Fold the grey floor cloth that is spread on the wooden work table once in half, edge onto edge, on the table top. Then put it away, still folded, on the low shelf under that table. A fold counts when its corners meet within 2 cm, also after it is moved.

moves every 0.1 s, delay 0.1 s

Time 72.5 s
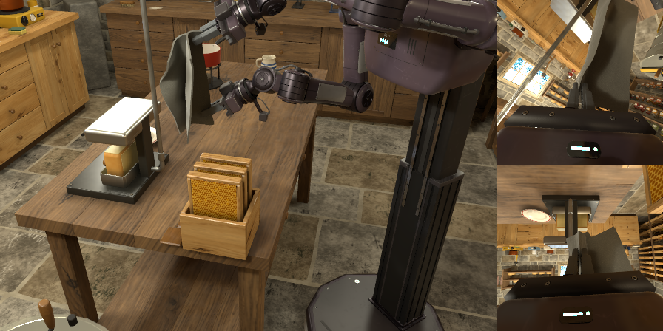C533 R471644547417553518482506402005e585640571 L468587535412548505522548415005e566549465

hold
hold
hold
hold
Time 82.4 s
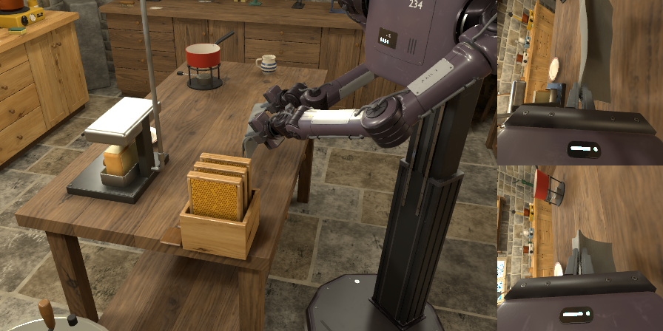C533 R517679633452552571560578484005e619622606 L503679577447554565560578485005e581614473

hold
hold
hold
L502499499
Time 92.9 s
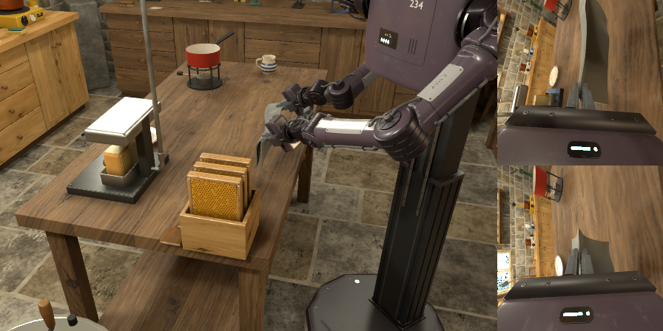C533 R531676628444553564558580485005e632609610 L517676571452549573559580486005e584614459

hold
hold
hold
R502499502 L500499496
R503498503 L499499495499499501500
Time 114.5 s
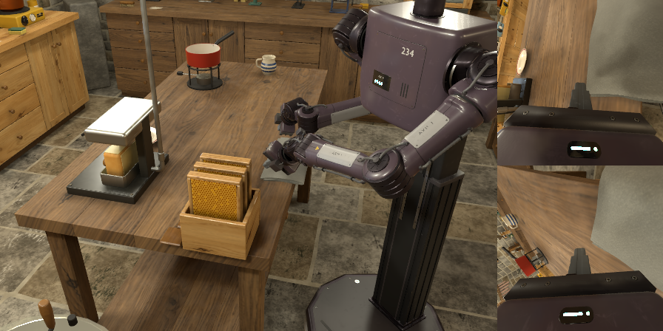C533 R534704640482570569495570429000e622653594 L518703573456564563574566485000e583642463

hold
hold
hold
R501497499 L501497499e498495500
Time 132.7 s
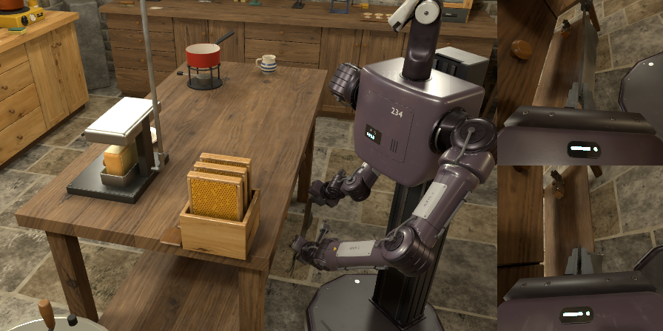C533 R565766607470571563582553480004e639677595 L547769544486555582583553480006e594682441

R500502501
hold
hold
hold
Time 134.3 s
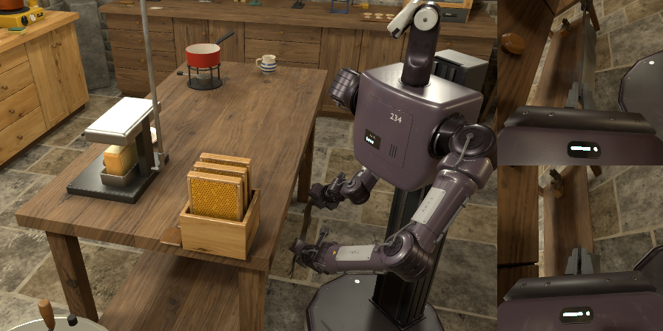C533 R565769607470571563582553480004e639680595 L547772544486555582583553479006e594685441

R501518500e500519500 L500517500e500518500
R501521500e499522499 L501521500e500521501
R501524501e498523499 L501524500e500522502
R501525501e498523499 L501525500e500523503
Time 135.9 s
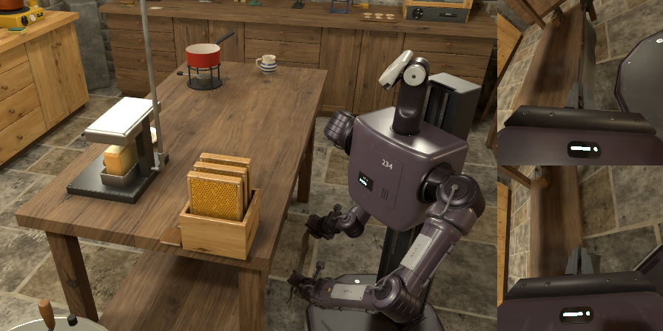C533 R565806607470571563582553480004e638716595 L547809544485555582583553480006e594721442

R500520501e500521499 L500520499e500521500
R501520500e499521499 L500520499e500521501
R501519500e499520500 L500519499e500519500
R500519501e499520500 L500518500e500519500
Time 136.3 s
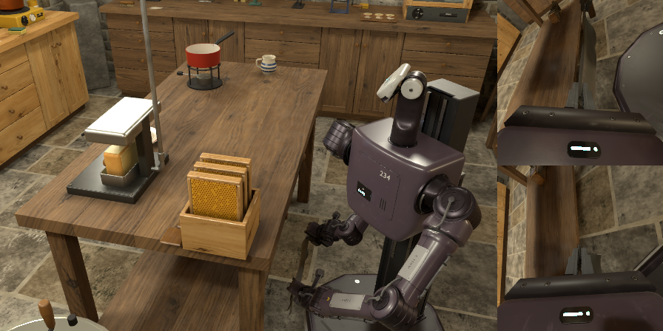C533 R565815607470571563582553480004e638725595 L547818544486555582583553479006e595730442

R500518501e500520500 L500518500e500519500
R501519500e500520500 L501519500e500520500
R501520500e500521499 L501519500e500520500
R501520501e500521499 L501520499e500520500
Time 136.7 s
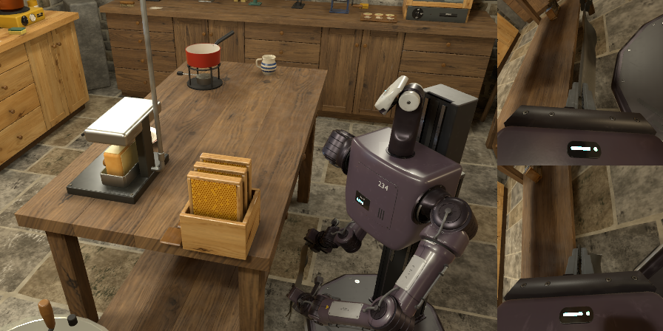C533 R565825607470571563582553480004e638736595 L547828544486555582583553480006e594741442

R500519500e500521500 L500519499e500520500
R500519500e500521500 L500519500e500520500
R501518500e500520500 L500518500e500519499
R501514501e501518500 L500514500e500517497
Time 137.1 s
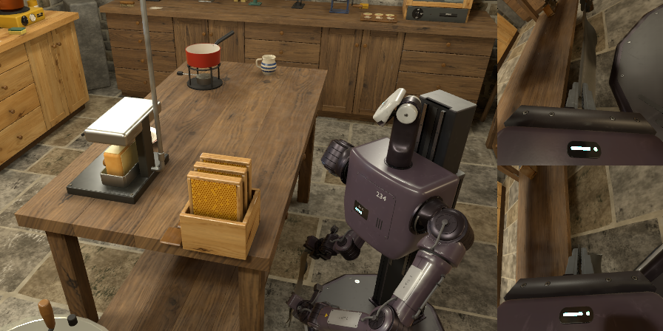C533 R565834607470571563582553480004e639745595 L547837544486555582583553480006e594750442

R500510501e501514500 L500509499e500513497
R500506500e500508500 L500505499e500507499
L500502500
hold
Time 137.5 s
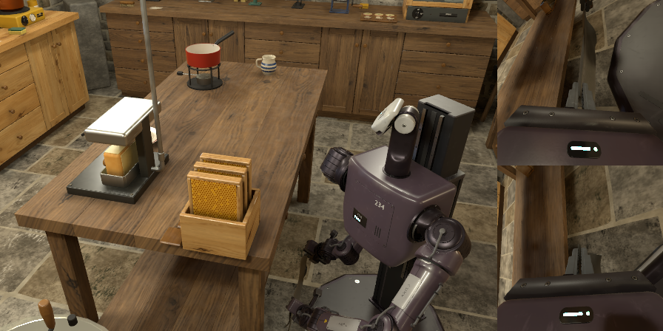C533 R565838607470571563582553480004e639749595 L547841544486555582583552480006e594754441

hold
hold
hold
hold
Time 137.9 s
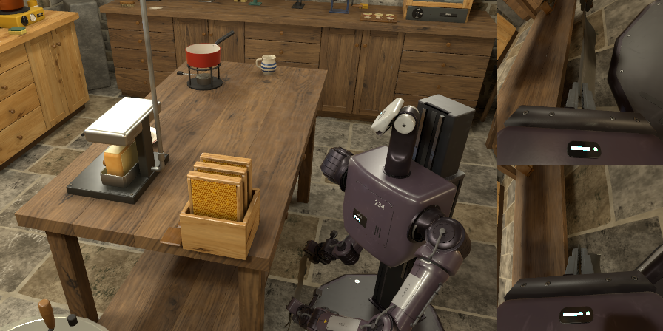C533 R565838607470571563582553480004e639749595 L547841544485555582583553480006e594754441

hold
hold
hold
hold
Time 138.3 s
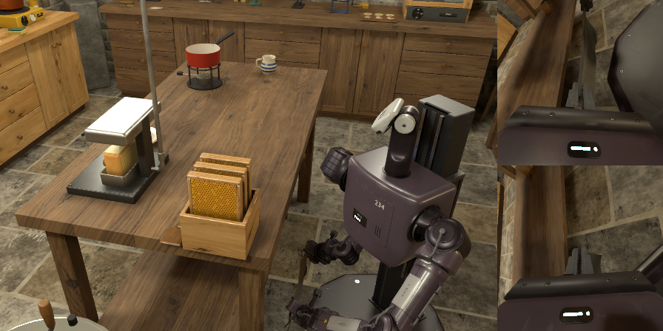C533 R565838607470571563582553480004e639749595 L547841544485555582583553480006e594754441

hold
hold
hold
hold
R497495503501500502500 L496495503501501502500
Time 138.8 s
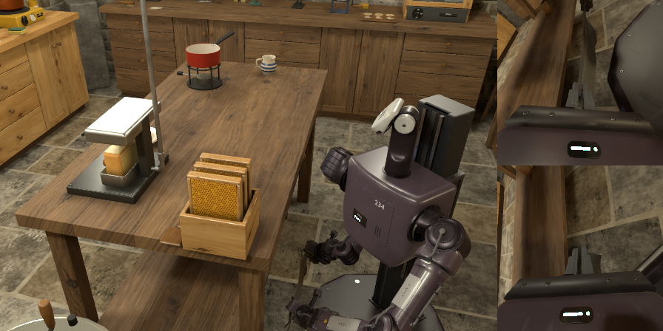C533 R565838607470571563582553480004e639749595 L547841544485555582583553480006e594754441

R492490507502500505500 L491489507502501506500
R485482513503501510500 L483481512503500510500
R480475518504501514500 L477473518504500514500
R477471521505501516500 L472468521504501516500
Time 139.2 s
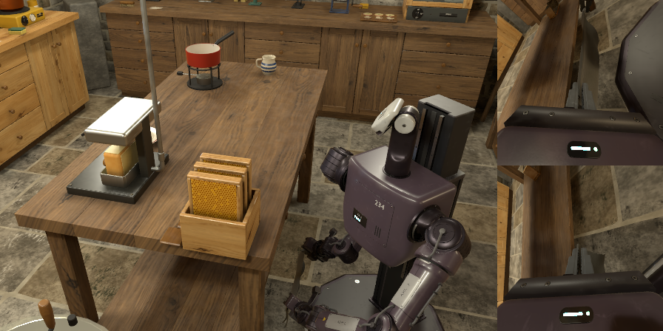C533 R560832611463565566576563481004e639747598 L541835548480550584576562481006e593753442

R474469521505501517500 L471467523505501517500
R474468522505501518500e503497498 L470466522505501518500
R475467522505501518500e504497495 L471466523505501518500
R476467522506501518500 L471465522505501518500
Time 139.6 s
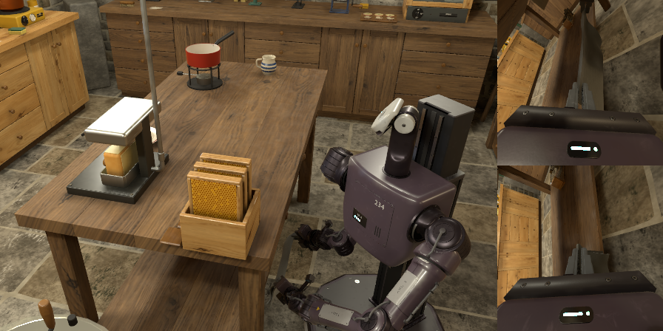C533 R548818620449549571557581485004e640746599 L528820558470537588556581485006e588753447

R475468522506501518500 L472466522505501517500
R476467522505501517500 L472466522505501517500
R477467521505501517500 L472465522505501518490e487496521
R477469520505501517500e495510495 L474467521505501517500e487496522
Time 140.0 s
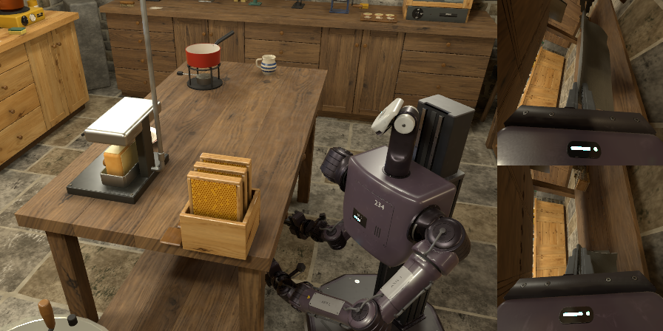C533 R537804630440528574533594491004e637747602 L515805569464522591533594490006e583752456

R479472518505502516500e496512490 L476470519505500515500
R486478513503501511500 L483478513504500511500
R492486508502500507500 L490486508502500507500
R497493504 L496492503501500504500
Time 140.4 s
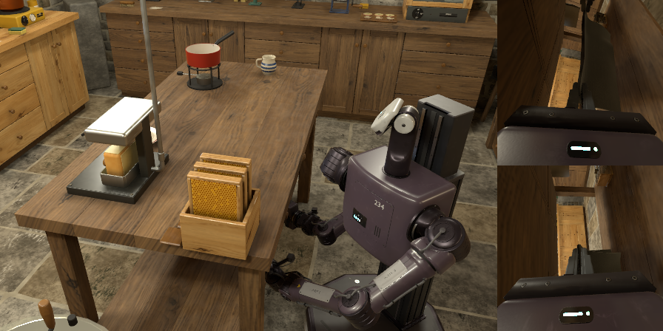C533 R529794636437513576515599495004e636750600 L506794576462510592515599496005e580751462

L499497500
hold
R501499500
hold
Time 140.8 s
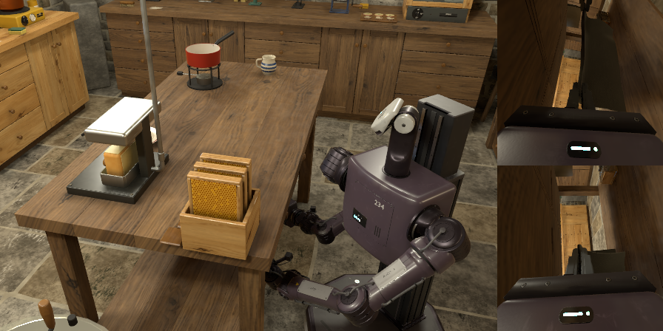C533 R528792637436510576512599497004e635751601 L505793577462508592511599496005e579751464

hold
hold
hold
hold
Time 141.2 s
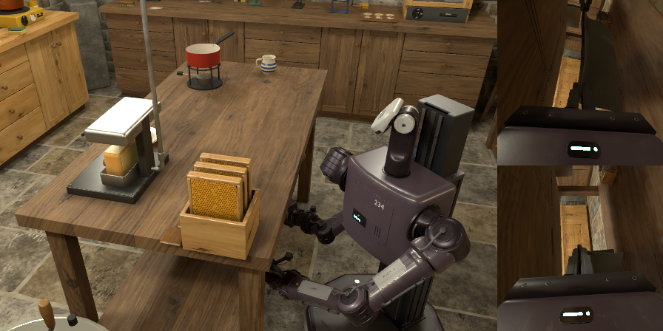C533 R528792637436510576512599497004e635751601 L505793577462508592512599496005e579751464

hold
hold
R501501500 L501500499
R501506500e499509498 L501505499e500507500
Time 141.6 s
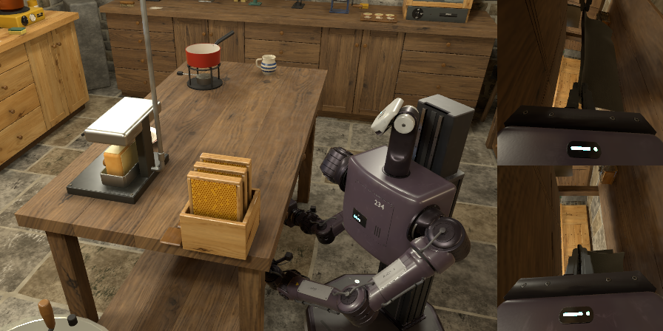C533 R528792637436510576512599497004e635751601 L505793577462508592512599496005e579751464

R501512500e499516498 L501512500e500514500
R501517500e499521499 L500518500e500519501
R501522500e498523499 L500522500e500522502
R501526500e497525499 L501525499e501524503
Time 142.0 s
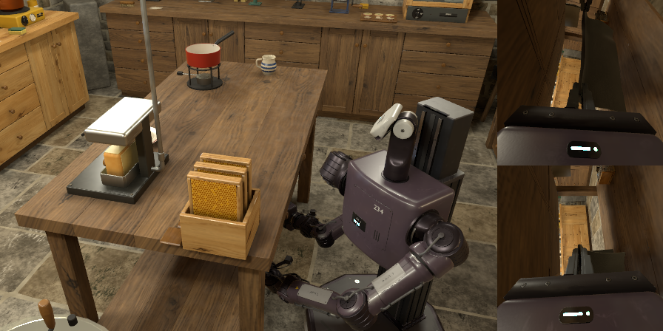C533 R528798637437510577512599497004e635756600 L505798577462508592512599496005e579756464

R500524500e498524499 L501523499e501523502
R500520500e499522500 L501520500e500521501
R501518501e499521500 L501519500e500520500
R501518501e499521500 L501519500e500520500
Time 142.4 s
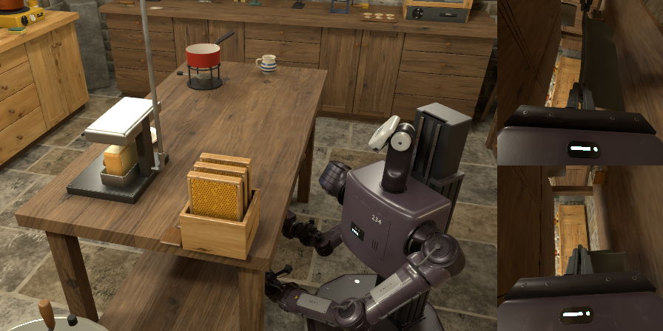C533 R528810637436510577512599497004e635769600 L505810577462508592512599496005e580769464

R501519500e499522500 L501519499e500521500
R501520500e499522500 L500520499e500521500
R501520500e499522499 L500520499e500521500
R501520500e499522499 L501520500e500521501
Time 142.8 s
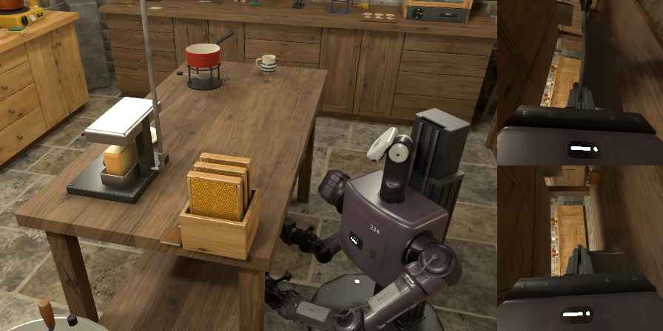C533 R528819637436510577512599497004e635778600 L505820576462508592512599496005e580778465

R501519500e499522500 L501519500e500521500
R500518500e499522500 L500518500e500521499
R500515500e500521501 L500515499e499519497
R501510500e500515501 L500509499e499514497
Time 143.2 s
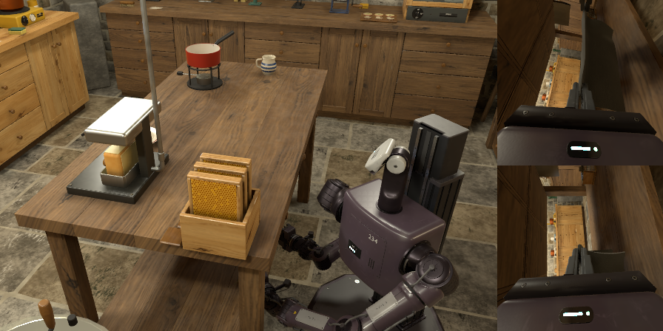C533 R528827637436510577512599497004e635785600 L505828577462508592512599496005e579785464

L501503499
hold
hold
hold
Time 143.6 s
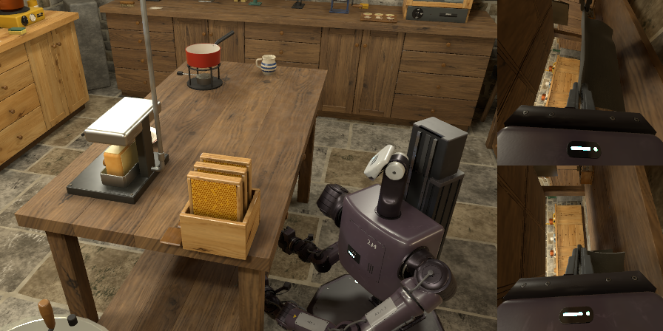C533 R528830637436510576512599496004e635789601 L505830576462508592512599496005e579789463

hold
L500499500
hold
hold
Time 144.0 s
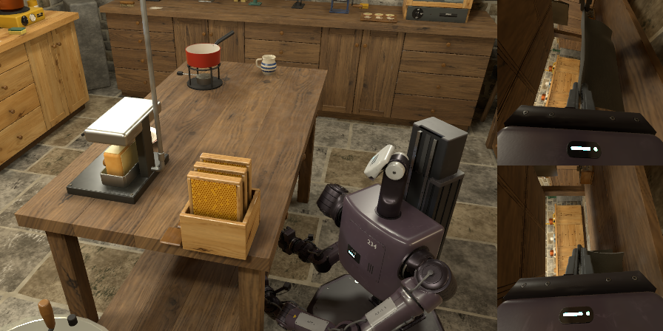C533 R528830637436510576512599497004e635789601 L505830577462508592512599496005e579789463

hold
hold
hold
hold
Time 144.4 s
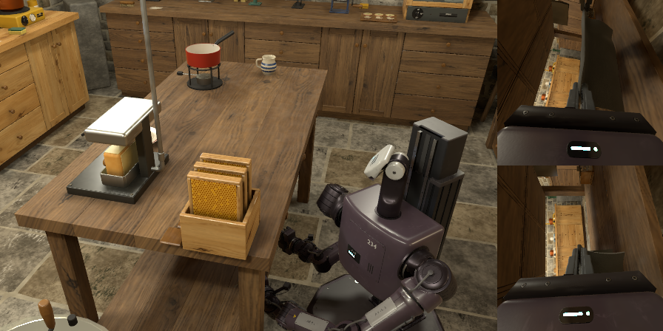C533 R528830637436510576512599496004e635789601 L505830577462508592512599496005e579789464

hold
hold
hold
hold
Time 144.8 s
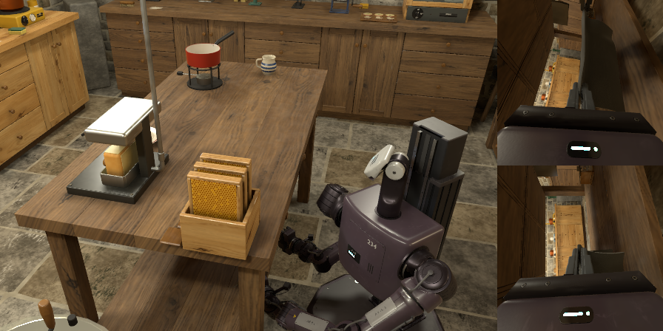C533 R528830637436510576512599496004e635789601 L505830577462508592512599496005e579789464

hold
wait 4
R494499500500499499500 L498499498500498499500
R485498500500497497500 L494499496499496497500
R472497499499493494500 L489498494499492494500
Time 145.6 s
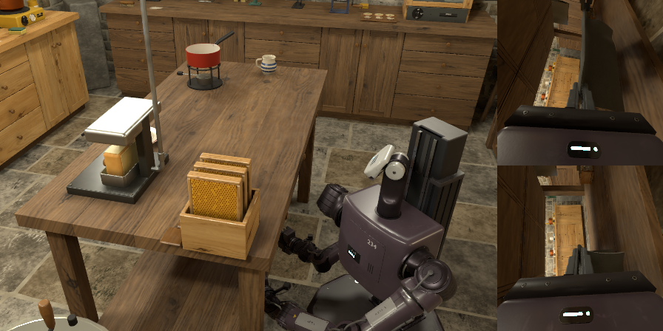C533 R527830637436511576513599497004e635789601 L505830576461508592513599496005e579789463

R461497498498490491500 L485497492498489491500
R455496497498488490500 L483497491498487490500
R453495496498487489500 L482497489498487489500
R453496493499486489500 L483498488499486488500
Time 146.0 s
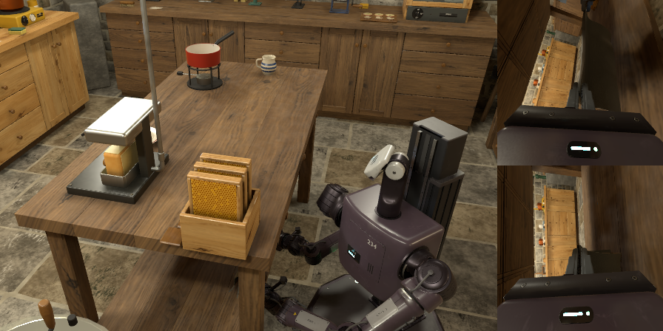C533 R511829637428521566525597497004e628790610 L498830573449516584525597497005e580788461

R453496490499486489500 L483498487500486489500
R452497488500486489500e468498531 L485498487501485489500
R453497486501486489500 L486498486501485489500
R454497483501485490500 L486499486501485490500
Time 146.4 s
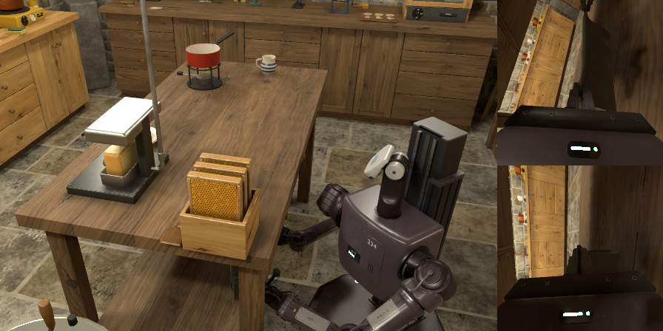C533 R489828632420535549542591504004e616791623 L490829568436527572542591504005e580789461

R454497480502485490500 L487499485502485490500
R455498478502485490500 L489499485503485490500
R456498475502485491500 L489499484503485491500e501502503
R457499473503485492500 L490499484503485492500
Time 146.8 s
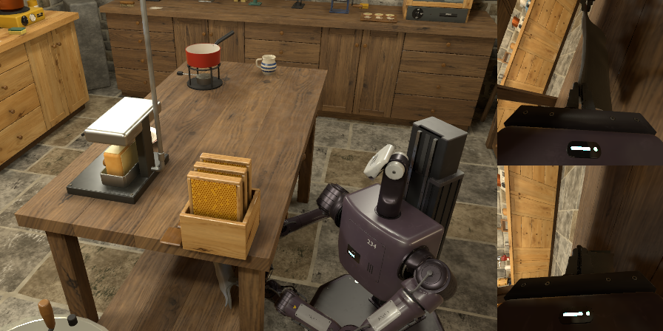C533 R468827624417546532553583517004e599791632 L485829561426536557553583517005e582791461

R458499471503484492500 L490500484503484492500
R459499468503484492500 L491500483504484492500
R461500465504484493500 L492500483505485493500
R465501466504485494500 L493501485505485494500
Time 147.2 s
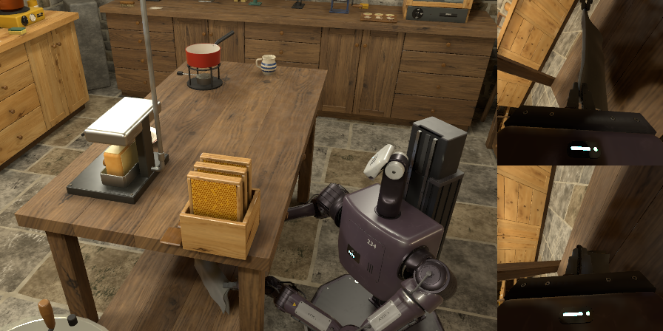C533 R447827609419556514557573537004e574794632 L479829553419544538557573537005e583793464

R470502470504486494500 L495503488504486495500
R483507482503490495500 L503508496503490495500
R499513497502494496500 L510513504503494496500
R515519511501499498500 L516518512502499498500
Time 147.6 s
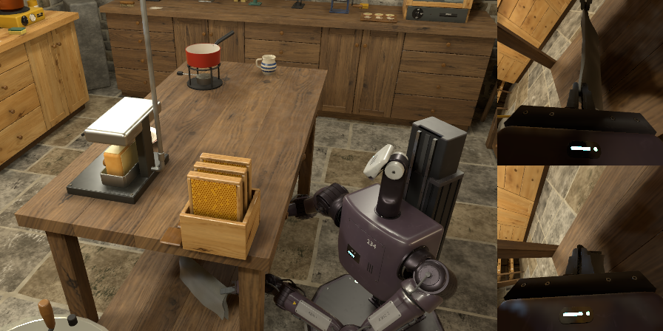C533 R436829599422562504555567550004e562793631 L478832549417548527555567550005e584795467

R525523521501502499500 L520522517502502499500
R528525523501504499500 L521525518502504499500
R527525523501505499500 L520526516501505499500
R527524521501505499500 L519525514501505499500e504505504
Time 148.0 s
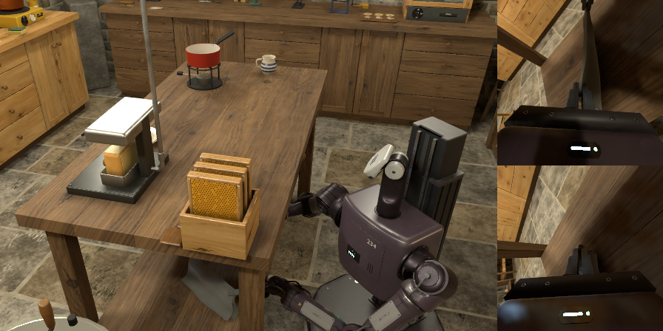C533 R446839607424565506558564550004e571792634 L486841556418550530558564551005e587799470

R527522521501506499500 L518523514501505499500
R527520520501506500500 L517521512501506499500
R527518519501506500500 L517518511501506499500
R527516517501506500500 L516516510500506499500
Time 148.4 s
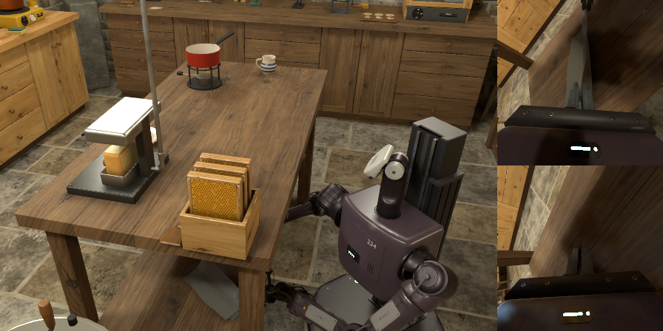C533 R457849616425565513563563546004e582791635 L494852562422550537562563547005e589801472

R524514515501505500500 L514514509500506499500
R518511512500504500500 L511511507500505499500
R511506507500503500500 L507507503
R505502503 L503503501500501500500
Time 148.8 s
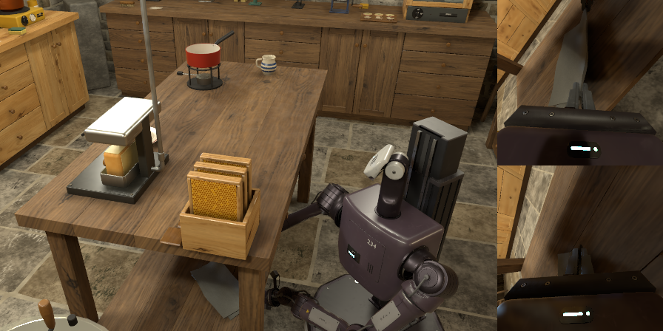C533 R468856623427565519566562542004e590790635 L500859566425551543566562542005e591802473

R502500501
L501500500
hold
hold
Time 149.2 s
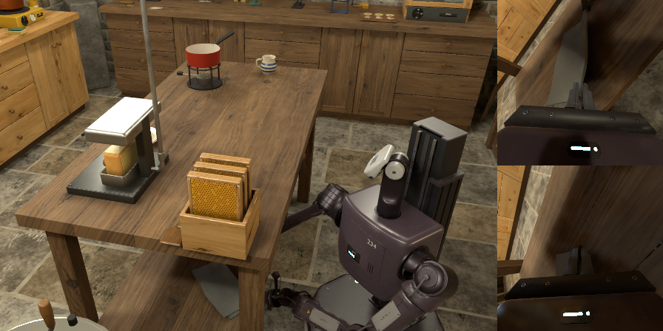C533 R469857623427565520567562541004e591790635 L500859566426550544566562541005e591803473

hold
R499498500
hold
hold
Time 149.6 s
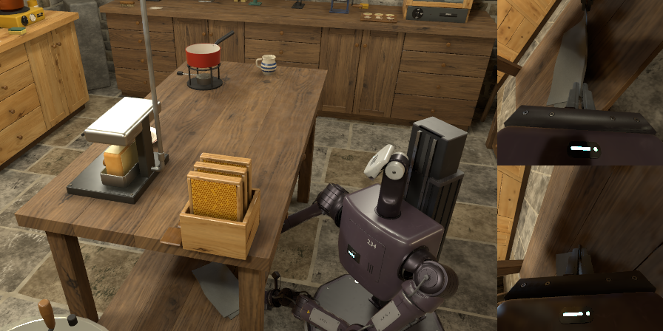C533 R469857623427565520567562541004e591790635 L500859566426550544566562541005e591803473

R500499500
hold
hold
R500499500500500500518 L500500500500501499517
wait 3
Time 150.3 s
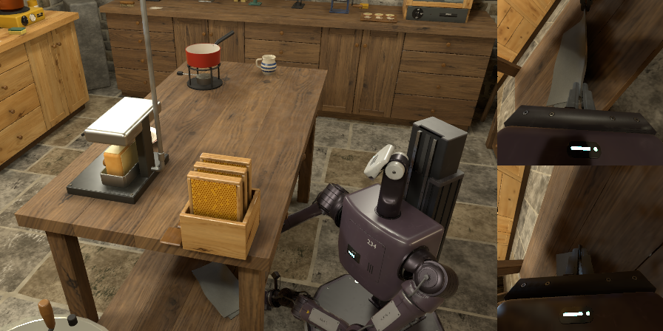C533 R468857623427566520567562541007e591790635 L500860567426551544567562541010e591803473

hold
hold
R502498500500500500508e502502497 L502497501500500500508
R504496501 L504495502
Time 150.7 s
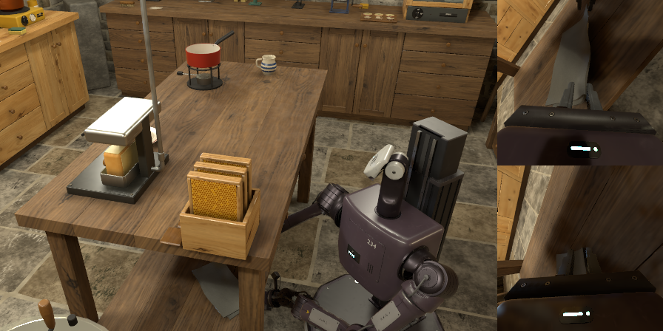C533 R469857624427566520567562541030e591790635 L501859567426551544567562541030e591802473

R506493502500500500504 L507491504500500501505
R508490503 L510486507
R509488504500500500505 L511483509500500500504
R510489504 L512483509
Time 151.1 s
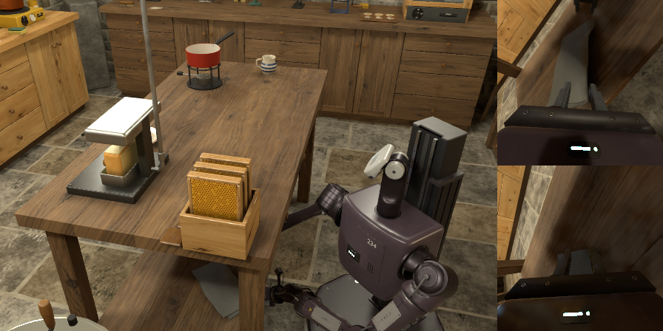C533 R471854625427566520567562541039e594789635 L504855569426551545567562541039e592803472

R508491503 L510485508
R506493502 L507490506
R504496501 L504494503
hold
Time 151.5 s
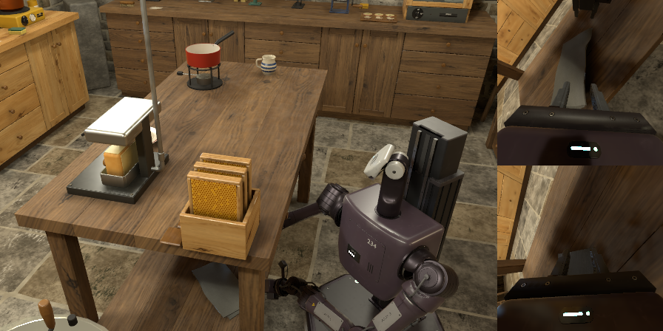C533 R474850626427566520567562541039e598787636 L507850572426551544567562541039e592803471

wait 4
L500499500
hold
hold
R497498498 L497498498
R493497495 L493498496
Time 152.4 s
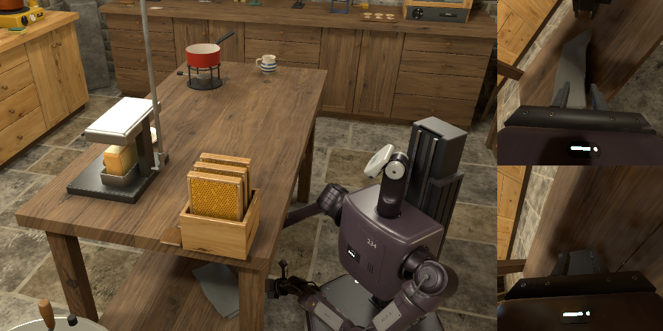C533 R474850626427566520567562541039e598786636 L507850572426551544567562541039e592803471

R488497492 L487497492
R484497489 L483497489e493495497
R483499489 L483500489e493495498
R486502491 L486502491
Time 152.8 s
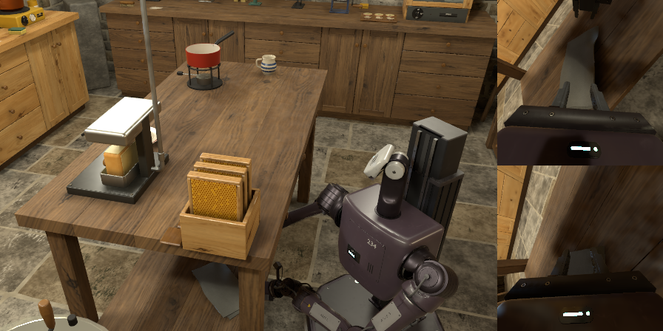C533 R468849622427566520567562541039e593789636 L501849568426551544567562541039e590801470

R493507494 L492507495501500500500
R498512498 L498513498
R501516500 L501516501
R502515501 L502515501
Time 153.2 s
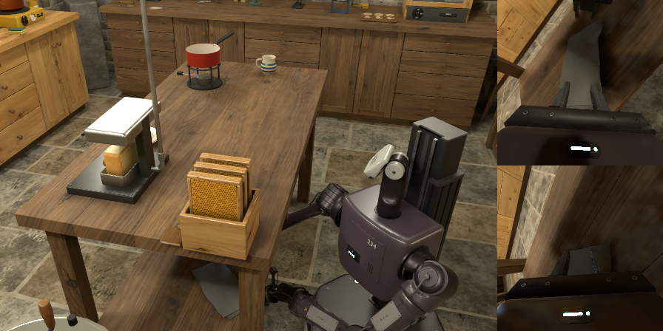C533 R465855620427566520567562541039e588791635 L498855566426551545567561541039e590801472

R502510501 L502511501
R502506501 L502506501
R503499501 L503499501
R504493502 L504493502
